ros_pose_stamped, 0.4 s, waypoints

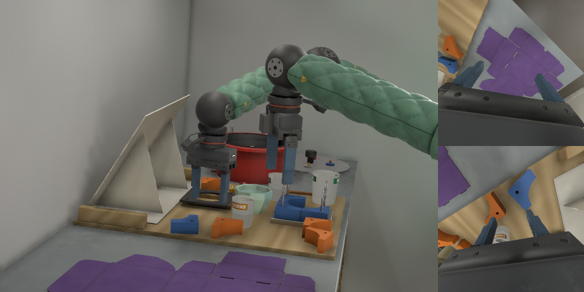R 909 -80 98, -1 0 -100, 78 -62 -1, 63. L 825 199 233, 0 0 -100, 0 100 0, 110. Base. Camera 1236 1571 576, -20 -96 -21, -98 19 7
right_pose: {position: {x: 0.9087, y: -0.0795, z: 0.0980}, orientation: {x: -0.901, y: -0.433, z: 0.002, w: 0.004}}
right_gripper: {position: 0.0629}
left_pose: {position: {x: 0.8245, y: 0.1988, z: 0.2331}, orientation: {x: 0.000, y: -1.000, z: 0.000, w: 0.001}}
left_gripper: {position: 0.1100}
base: {forward: 0.0000, left: 0.0000, turn_left: 0.000}

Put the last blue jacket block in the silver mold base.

right_pose: {position: {x: 0.9518, y: -0.0653, z: 0.0744}, orientation: {x: -0.945, y: -0.326, z: -0.003, w: -0.002}}
left_pose: {position: {x: 0.8242, y: 0.1989, z: 0.2332}, orientation: {x: 0.000, y: -1.000, z: -0.001, w: 0.001}}
